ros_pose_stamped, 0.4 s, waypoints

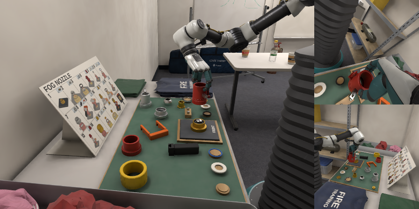R 402 -385 175, -1 0 -100, 9 100 0, 54, tips 14 12 124, 23 81 126, 6 82 125, -10 43 56, -22 42 51. Base. Camera 1085 192 490, -55 -72 -42, -79 62 -2
pose: {position: {x: 0.4022, y: -0.3848, z: 0.1753}, orientation: {x: -0.046, y: -0.999, z: -0.002, w: 0.004}}
gripper: {position: 0.0545}
thumb: {thumb_x: 0.0144, thumb_y: 0.0123, thumb_z: 0.1244}
index: {index_x: 0.0235, index_y: 0.0814, index_z: 0.1255}
middle: {middle_x: 0.0064, middle_y: 0.0823, middle_z: 0.1254}
ring: {ring_x: -0.0105, ring_y: 0.0426, ring_z: 0.0558}
little: {little_x: -0.0219, little_y: 0.0415, little_z: 0.0510}
base: {forward: 0.0000, left: 0.0000, turn_left: 0.000}

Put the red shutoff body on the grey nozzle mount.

pose: {position: {x: 0.4734, y: -0.3251, z: 0.1694}, orientation: {x: -0.180, y: -0.984, z: 0.000, w: 0.000}}
gripper: {position: 0.0395}
thumb: {thumb_x: 0.0165, thumb_y: 0.0425, thumb_z: 0.1184}
index: {index_x: 0.0226, index_y: 0.0664, index_z: 0.1235}
middle: {middle_x: 0.0064, middle_y: 0.0673, middle_z: 0.1214}
ring: {ring_x: -0.0107, ring_y: 0.0426, ring_z: 0.0557}
little: {little_x: -0.0212, little_y: 0.0406, little_z: 0.0518}
base: {forward: 0.0002, left: -0.0001, turn_left: 0.000}
